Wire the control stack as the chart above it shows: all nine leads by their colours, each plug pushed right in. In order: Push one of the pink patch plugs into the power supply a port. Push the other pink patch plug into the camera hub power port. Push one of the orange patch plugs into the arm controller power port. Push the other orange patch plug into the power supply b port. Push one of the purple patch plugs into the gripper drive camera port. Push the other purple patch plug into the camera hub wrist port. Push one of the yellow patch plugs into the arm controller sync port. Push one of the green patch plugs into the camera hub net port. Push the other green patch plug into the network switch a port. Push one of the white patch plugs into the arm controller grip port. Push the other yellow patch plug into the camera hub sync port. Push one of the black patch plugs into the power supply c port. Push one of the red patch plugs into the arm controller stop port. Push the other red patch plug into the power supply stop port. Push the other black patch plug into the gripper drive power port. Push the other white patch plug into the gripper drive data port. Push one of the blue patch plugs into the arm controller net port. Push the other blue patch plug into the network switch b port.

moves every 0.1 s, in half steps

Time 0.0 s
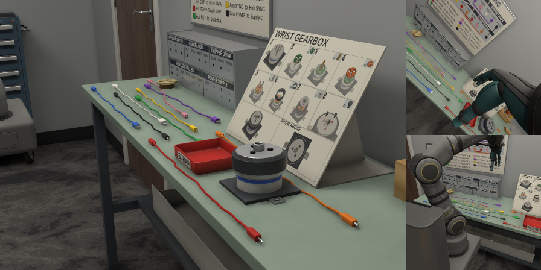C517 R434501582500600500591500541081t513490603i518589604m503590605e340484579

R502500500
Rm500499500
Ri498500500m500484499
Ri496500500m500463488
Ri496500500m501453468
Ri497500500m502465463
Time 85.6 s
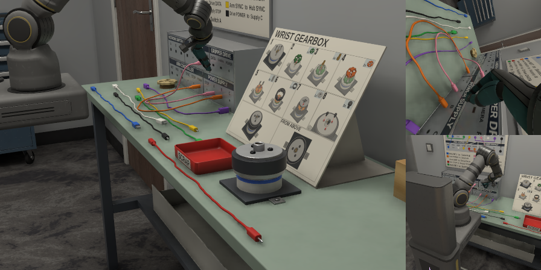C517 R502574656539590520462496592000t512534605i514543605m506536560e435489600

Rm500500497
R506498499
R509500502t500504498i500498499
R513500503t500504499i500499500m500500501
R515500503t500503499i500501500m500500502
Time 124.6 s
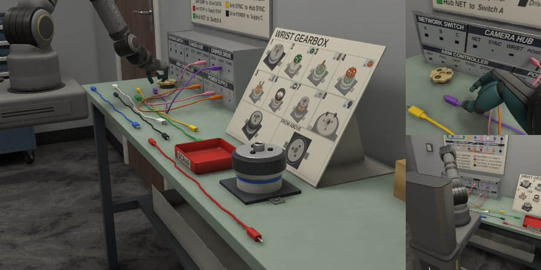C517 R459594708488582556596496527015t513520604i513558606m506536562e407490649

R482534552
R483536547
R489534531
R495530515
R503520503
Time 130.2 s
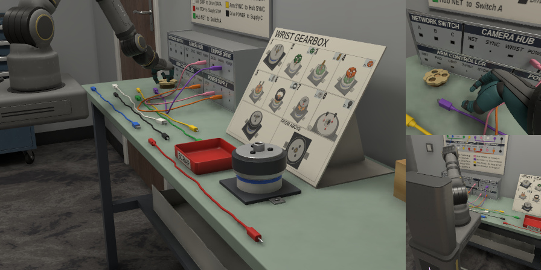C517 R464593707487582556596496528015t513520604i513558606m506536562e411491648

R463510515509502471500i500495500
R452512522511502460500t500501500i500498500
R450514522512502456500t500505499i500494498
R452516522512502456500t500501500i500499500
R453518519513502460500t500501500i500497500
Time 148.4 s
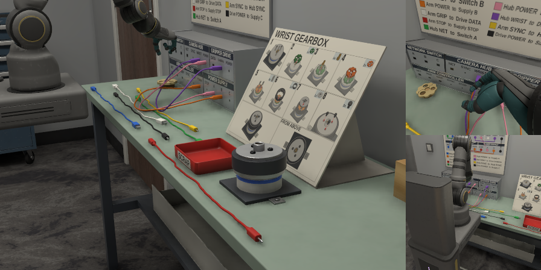C517 R467566691487582556596497527014t513521605i513558606m505537562e409474619

R497500505 B495544500
B493553500
B492559500
B492560500
B493556500
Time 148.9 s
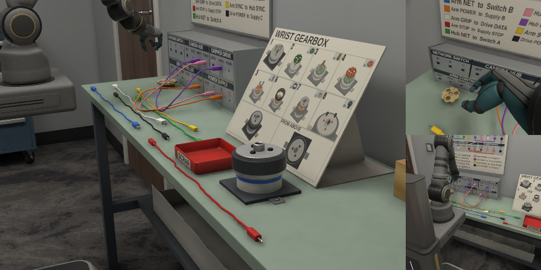C517 R453566716487582555596497527014t513521605i513558606m505537562e395474643

B494548500
B495536500
B497522500
hold
hold
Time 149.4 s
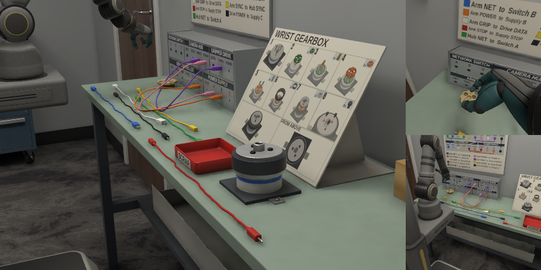C517 R445566730487582555596497527014t513521605i513558606m505537562e387474657

hold
hold
hold
hold
hold
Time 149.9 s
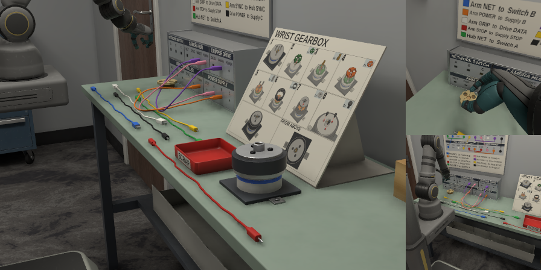C517 R445566730487582555596497527014t513521605i513558606m505537562e387474657

R501526485t500502500i500498500
R499552469t501507498i501493498
R498572459t500502500i500498500
R498574457t500505499i500495499
R498574459t500509497i501491497m500500497
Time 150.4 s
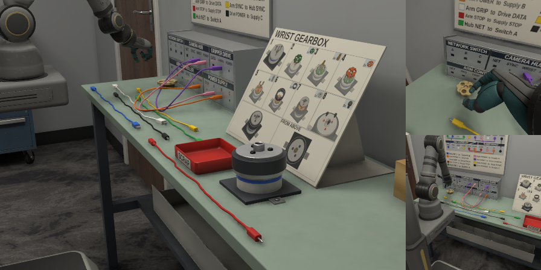C517 R445579723487582555596497528007t513526604i513553605m505537562e392477660

R498572459502500500500t500498500i500502500m500500501
R497572460i499505501m500500501
R497568462
R500546473
R501522485t500499501
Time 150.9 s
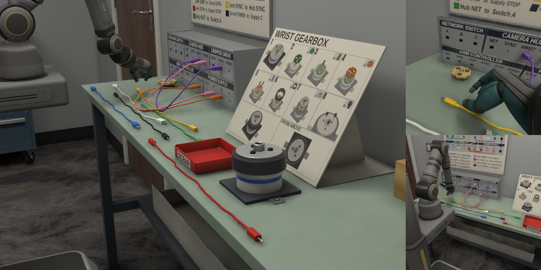C517 R444593715487582556596496527011t513523604i513555605m505537562e403484663

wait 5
R500498500
hold
R500498500
hold
hold
R491514521
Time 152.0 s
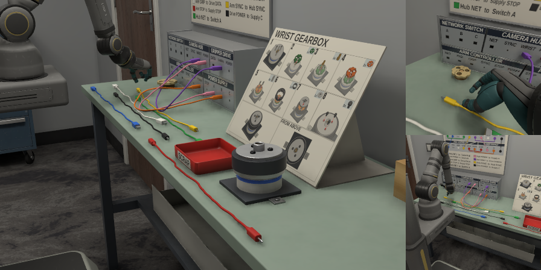C517 R444593715487582556596496527011t513523605i513555605m505537562e403485663

R483530539
R479540548500498500500
R483542539
R489538523
R496532507
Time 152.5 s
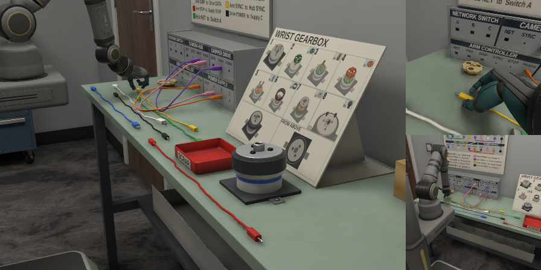C517 R440602724486582556596496528011t513523605i513555605m505537562e406491671

R500520500
hold
hold
hold
Rt499506500i500496501
hold
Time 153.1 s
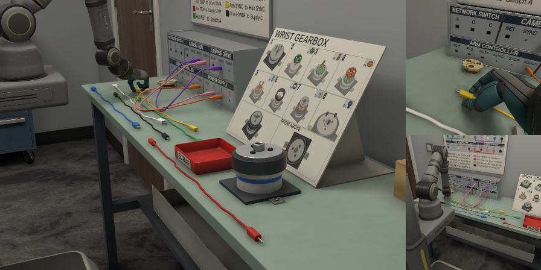C517 R440604724486582556596496528008t514525605i513554606m505537562e408493672

Ri501495500
Rt498506499i501493499
Rt498506500i501493500
Rt498502499i500498499
Rt499511496i501491496m500500499
